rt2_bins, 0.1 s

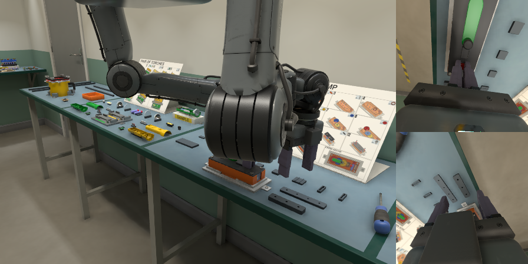R 270 -239 921, 0 1 -100, -95 31 0, 70. L 312 -72 863, 0 0 -100, 100 0 0, 9. Base. Camera -362 -514 1245, 67 66 -34, 70 -71 0

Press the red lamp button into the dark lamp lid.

0 128 128 128 128 128 128 65 128 128 127 128 128 128 255 128 128 128
